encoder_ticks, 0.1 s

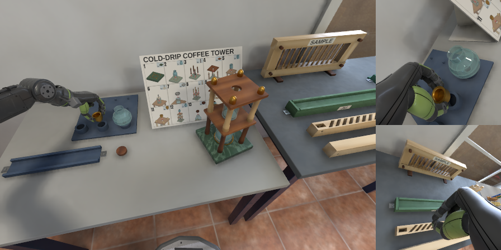R joints 89 64 -49 82 -118 98 -154, 521 -480 1094, -1 0 -100, 94 -35 -1, 0, tips 14 41 123, 18 52 126, 7 44 68, -10 41 61, -22 40 55. L joints 81 62 -94 78 95 -40 -10, 577 378 807, 0 0 -100, -92 38 -1, 28, tips 15 -25 124, 24 -68 125, 6 -69 126, -10 -40 59, -21 -40 54. Torso joints 338. Base. Camera 101 2 1304, 66 1 -75, 2 -100 0
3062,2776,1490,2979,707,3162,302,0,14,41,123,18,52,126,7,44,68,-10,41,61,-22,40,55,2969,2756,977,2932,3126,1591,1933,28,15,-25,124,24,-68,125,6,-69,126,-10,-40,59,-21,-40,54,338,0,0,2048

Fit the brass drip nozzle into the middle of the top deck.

3060,2776,1490,2979,707,3161,302,0,15,44,122,18,48,124,7,44,69,-10,42,61,-21,40,55,3020,2764,991,2983,3102,1529,1979,13,16,-41,120,23,-61,123,6,-59,122,-10,-41,57,-21,-41,52,339,0,0,2048
